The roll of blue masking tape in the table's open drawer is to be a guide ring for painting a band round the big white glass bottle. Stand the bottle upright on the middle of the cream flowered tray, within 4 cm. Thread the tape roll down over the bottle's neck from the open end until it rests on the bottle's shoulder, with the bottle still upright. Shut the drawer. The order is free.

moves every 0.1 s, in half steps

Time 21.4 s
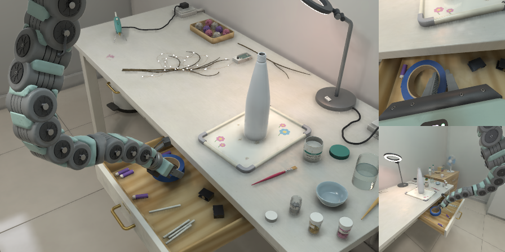C537 R484774545546577544569499428023e417691477

R456426512
R463412531
R473404547
R482406556502498501500
R499424568502494501500
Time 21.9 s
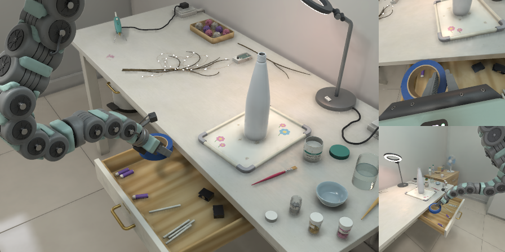C537 R476752553546577544569499428023e404684480

R517452586502488501500
R535476603503486499500
R540494606500484500500
R540502601500484500500
R539506585502486501500
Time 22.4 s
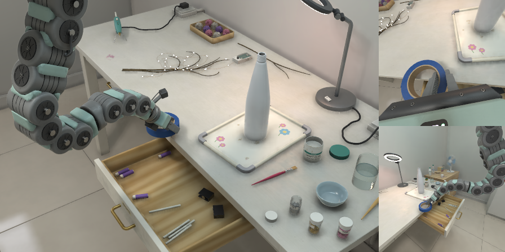C537 R484746577541576549578499437023e419688497

R525516559501490503500
R515524534499494502500
R505528513
R500530504
R498524499
